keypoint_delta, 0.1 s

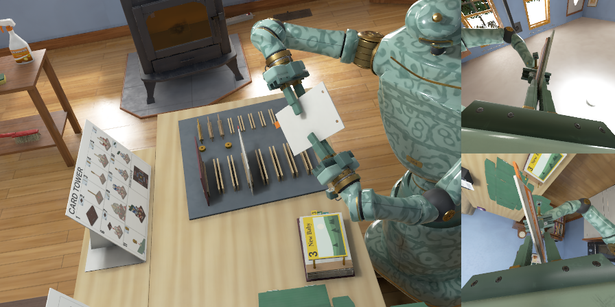R 49 836 1045, 31 63 -71, 72 33 61, 24. L 72 890 988, -44 -44 78, -72 -35 -60, 6. Base. Camera 1257, -11 67 73, 99 16 0

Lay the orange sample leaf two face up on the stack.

R499499501501500501501499501 L500500500505501504496497496 B500500500
